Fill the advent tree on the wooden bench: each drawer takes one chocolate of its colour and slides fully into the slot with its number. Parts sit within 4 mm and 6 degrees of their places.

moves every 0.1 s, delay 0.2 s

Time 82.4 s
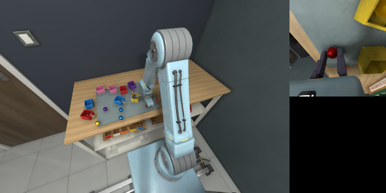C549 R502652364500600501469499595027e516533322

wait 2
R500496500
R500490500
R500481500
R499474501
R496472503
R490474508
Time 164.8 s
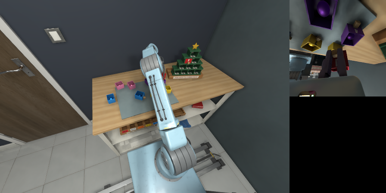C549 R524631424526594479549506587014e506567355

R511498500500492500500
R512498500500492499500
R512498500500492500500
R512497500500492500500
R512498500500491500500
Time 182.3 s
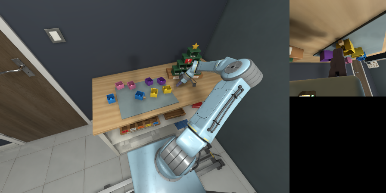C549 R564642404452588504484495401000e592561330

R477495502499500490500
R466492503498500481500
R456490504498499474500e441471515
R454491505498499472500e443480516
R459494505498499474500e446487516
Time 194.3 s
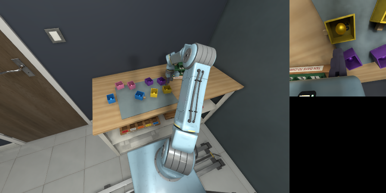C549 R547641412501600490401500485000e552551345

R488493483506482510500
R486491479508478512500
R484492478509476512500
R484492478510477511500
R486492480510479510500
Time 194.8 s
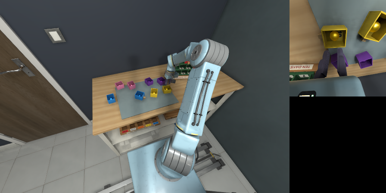C549 R542638404490599497409489461021e557545336

R489494485507486507500
R493497490503493503500
R496498495
hold
R500500500500500501500
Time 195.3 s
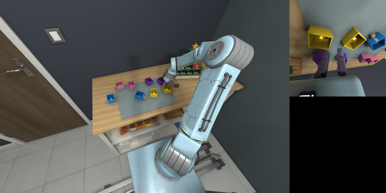C549 R535634395475597506427485433021e564540326

hold
hold
B500501500
B500509500
B500522500
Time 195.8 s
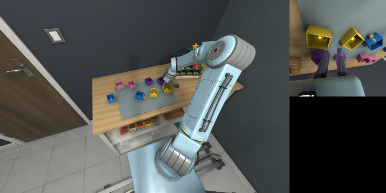C549 R535634394474596506428485432021e565540326

B500538500
B499549500
B499554500
B499552500
B499544500
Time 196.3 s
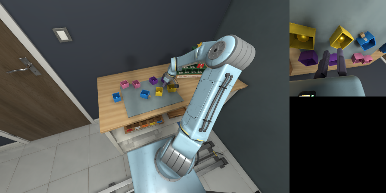C549 R535634394474596506428485433021e565540326

B500533500
B500517500
hold
hold
hold
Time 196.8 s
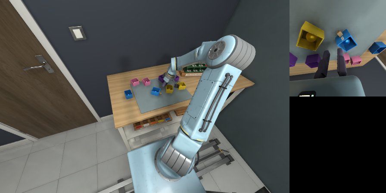C549 R535634394475597506428485433021e565539326

hold
hold
R498502498502497501500
R496504495504493503500
R494507492508487505500
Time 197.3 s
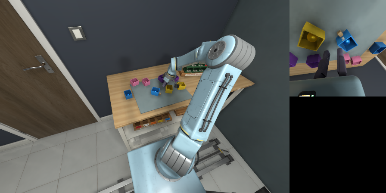C549 R535634394474596506428485433021e564540326

R492510490512482507500
R493512490514479508500
R494513492514480508500
R496511496511485506500
R499509498507491504500
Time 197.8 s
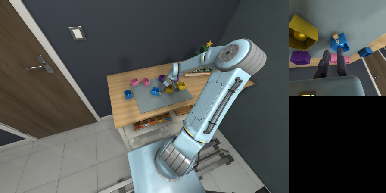C549 R531638390463592513449492414021e575542323

R500505500
R501502500501499500500
hold
hold
hold
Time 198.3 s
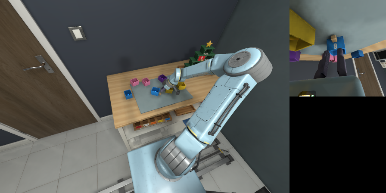C549 R531642389455588517463499407021e583548323

R498506500
R497513499
R497519500
R497521500
R498519501
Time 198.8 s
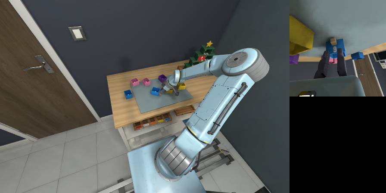C549 R530646389455588517464500407021e583549324

R499515501
R500508501
R500503502
hold
hold
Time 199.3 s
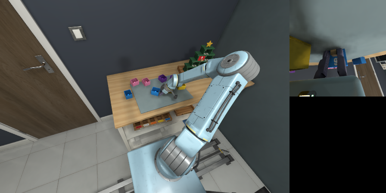C549 R529654390455588517464500407021e584553330

R500500500500500500479
hold
hold
hold
hold
hold
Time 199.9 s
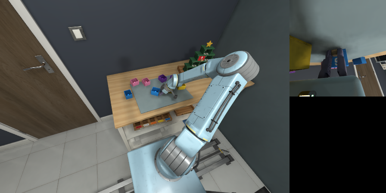C549 R529654390455588517464500407014e584554330

R500496500
R500491500
R500483500501500500500
R502476501502501500500
R510472503501503500500
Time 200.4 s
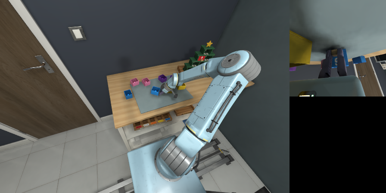C549 R529651390455588517464500407014e583553329

R519472507501507500500
R530472511500512500500
R537473513499517500500
R540473514499519501500
R542473515500520501500
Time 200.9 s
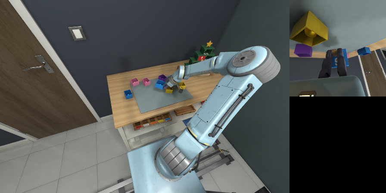C549 R539636393458588525451501413014e583545319

R543474515500520501500
R541475515500519501500
R542474515500519501500
R541475515500519501500
R542475515501520500500
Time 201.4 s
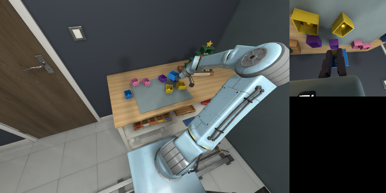C549 R562622401468587538423500436014e582540311

R541475514501520500500
R541475514501520500500
R541475515500519500500
R539476514499516499500
R536478513499513499500
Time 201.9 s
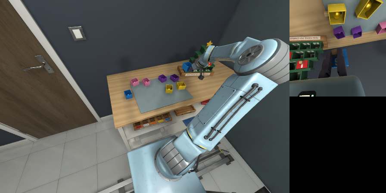C549 R582610408482586547406499465014e578537309

R527484510499508499500
R517491506499504499500
R507496503499501500500
hold
R500500500
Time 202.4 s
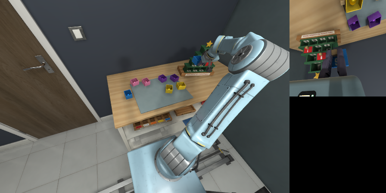C549 R598599414493587548401500485014e578539314

hold
B500499500
B500491500
B500477500
B501462500
B501451500
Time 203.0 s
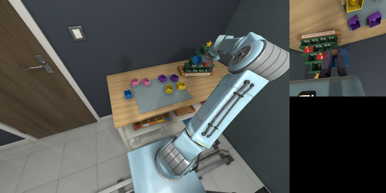C549 R599599414492588548401500485014e578539314

B501446501
B501448501
B500456500
B500467500
B501483500
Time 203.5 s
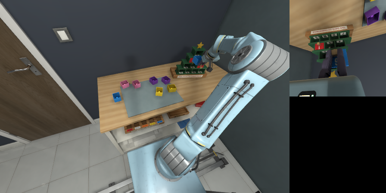C549 R599600414492588548401499485014e578539314

hold
hold
hold
hold
hold
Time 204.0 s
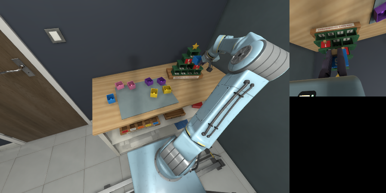C549 R599599415492588548401500485014e578539314

R500500501
R500500505500501500500
R500500509500503501500
R500500515501505501500
R500499519501506500500
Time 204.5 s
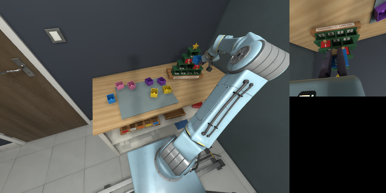C549 R599599416493588548401499486014e578539315

R500499518500506499500
R499500516500504499500
R500500511500502499500
R500500506
R500500503
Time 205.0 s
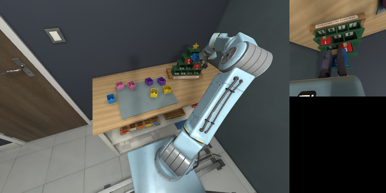C549 R598599425497587549400499495014e576543322

R500500502
R500500502
hold
hold
hold
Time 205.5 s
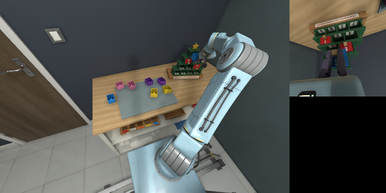C549 R598599426498587548400500495014e576544324

hold
R500499501
R499499503
R499500505
R499501506
R500500506
R500500506
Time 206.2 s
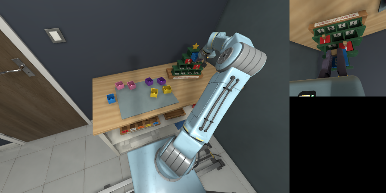C549 R598599427497587548400500495014e576545325

R500500506
R500500505
hold
hold
R500500505
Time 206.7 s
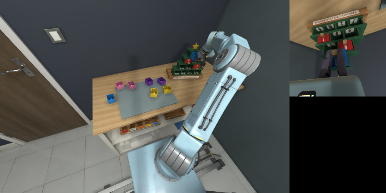C549 R598599430497587548400500495014e576547328

R499500512
R499501518
R499500520
R499500520
R499500519
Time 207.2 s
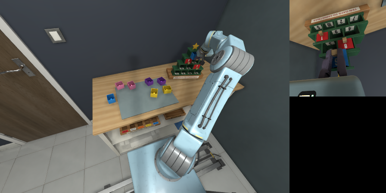C549 R598599435497587548400500495014e576550333

R499500516
R500500511
R500500507
R500500504
hold
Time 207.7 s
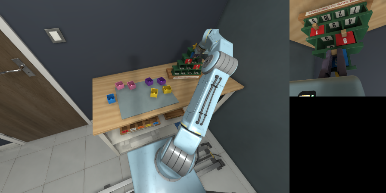C549 R597599444497587548400500495014e574559342

R500500501
hold
hold
R500500501500500500510
R500500501500500500507
hold
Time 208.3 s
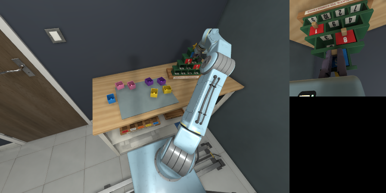C549 R597599445497587548400500495014e574560343

hold
R500500500
R499500500
R498500498
R499499494
R500498487
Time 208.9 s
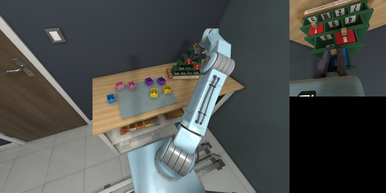C549 R597599445497587548400500495021e574560343

R501497478
R496502472498494499500
R487511472496485497500
R478521475494477496500
R474525475492471496500
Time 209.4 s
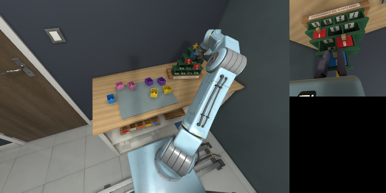C549 R597599437497588548400501492021e575552335

R473526475492467497500
R472527476493466499500e513504495
R472527476495466500500e514506496
R471527476496465501500e513507498
R471527476497465503500e513509499
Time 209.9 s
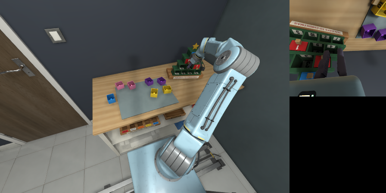C549 R583612423481593530419502442021e579549329

R472527476498466504500e514512501
R473527477500466506500
R472528478501466507500
R473528478502468508500
R474528479503471508500
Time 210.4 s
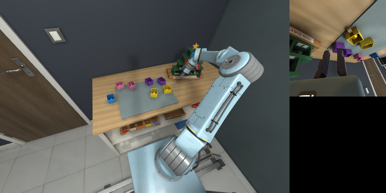C549 R568626410464593508470497405021e586554328

R481526484502479507500
R490522492501489504500
R497514498
R500506499500499501500
hold
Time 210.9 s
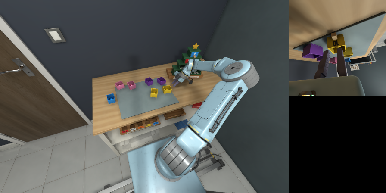C549 R557641401452588493514499401021e593563331

hold
hold
hold
R500506499
R499513498501501499500
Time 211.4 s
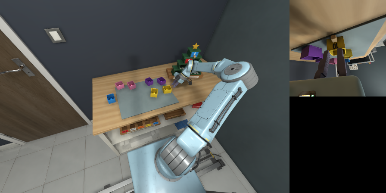C549 R557642401452587492515499401021e594565331

R498519498
R497521499
R498519500
R499515500
R499508501
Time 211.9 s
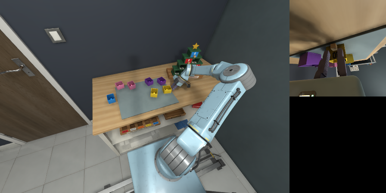C549 R556650400452588493514500401021e595567333

R499504502
hold
hold
R500500500500500500479
hold
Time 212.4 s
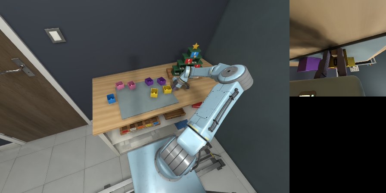C549 R556654401452588493514500401021e595570334

hold
hold
hold
hold
R500495500
R500490500
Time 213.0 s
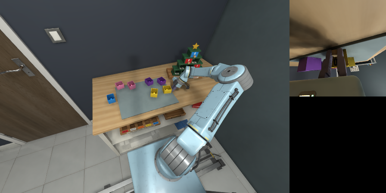C549 R556654401452588493514500401014e595570334

R500482500
R501476501499501500500
R507477503498506499500
R514485505497511499500
R518492506497514500500
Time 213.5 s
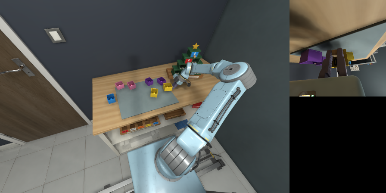C549 R556645401453588493513499401014e594566333

R517496506497515500500
R515499505498514500500
R514500505500513500500
R514499504501513500500
R512499504501512500500
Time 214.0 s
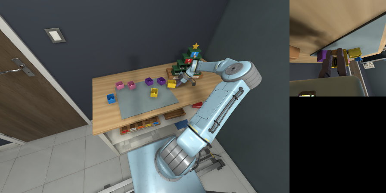C549 R565642404452588502487495401014e594563330

R512499505500512500500
R513500505500512500500
R513500504500512500500
R513499504500512500500e504499495
R512499505500512500500
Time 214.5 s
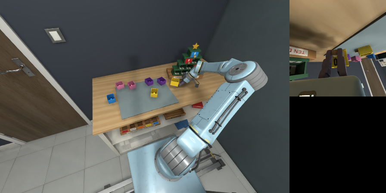C549 R572642407454588513465495407014e595562327

R513500504500512500500
R513500504500512500500
R513500505500512500500
R512500505500512500500
R512500505500512500500
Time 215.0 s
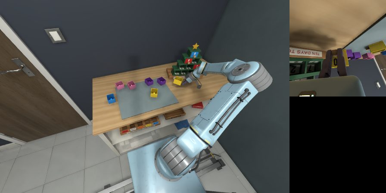C549 R578642409458588523445495417014e596561325

R513500504500512499500
R513500505500512499500
R513499505500513500500
R514500505500513500500
R514500505501513500500
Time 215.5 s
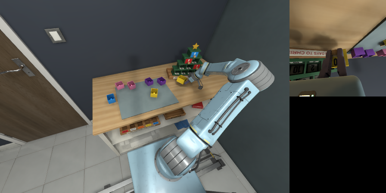C549 R585642412465588531427495432014e595559324

R513500505501513500500
R514500505500514500500
R514500505500513500500
R515500506500514500500
R515500506500515500500
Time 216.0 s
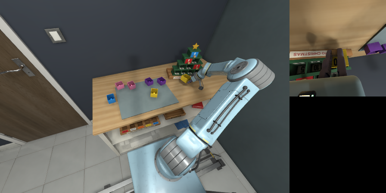C549 R593642415474588540412495452014e594558324

R515499507501515499500
R517499508501516498500
R519500510501517498500
R519500513501517497500
R514500516501513497500
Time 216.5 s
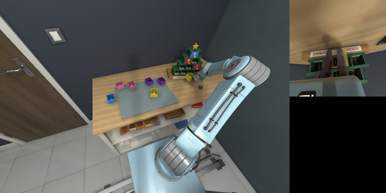C549 R602641418487588546402497479014e590556326

R505499518501507498500
R501500513
R500500507
R500500503
R500501502
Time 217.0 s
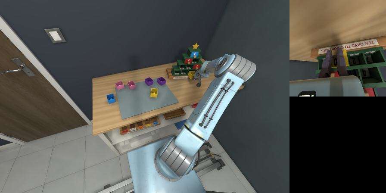C549 R606641426497587549400500495014e585558333

R500500501
hold
hold
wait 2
R500500502
R500500504499501500500
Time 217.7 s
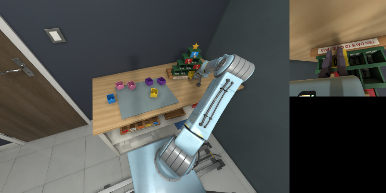C549 R606641427497587549400500495014e585558334

R499500505
R499500506
R501500505
R501500506
R500500505
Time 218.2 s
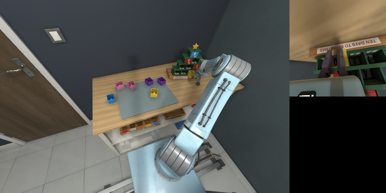C549 R606642429498588548400500495014e584560336

R499500503
hold
hold
hold
R500500506
R499500512
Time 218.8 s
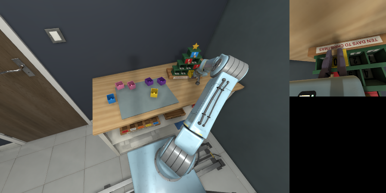C549 R606641431498588548400500495014e584561337

R499501517
R499500519
R499500521
R500500519
R500500515
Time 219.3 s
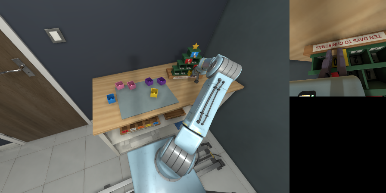C549 R606642437497588548400500495014e582565342

R499500511
R499499507
R500500505
R501500502
hold
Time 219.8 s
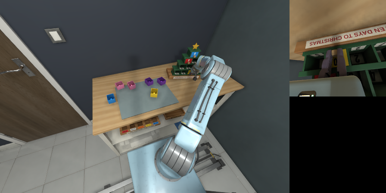C549 R605642445498588548400500495014e581571347

hold
R500500500500500500510
R500500500500500500507
hold
hold
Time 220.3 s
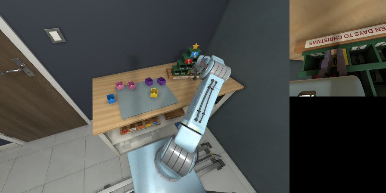C549 R605641445498588548400500495019e581572348

R499500500
hold
R499500498
R499499495
R500498488
R499497478500501500500
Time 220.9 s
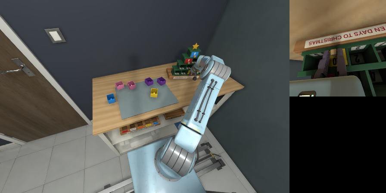C549 R605642445498588548400500495021e581571347

R490497476500503501500
R473497484498507503500
R458499492496513506500
R450498494494520509500
R450498494493524511500
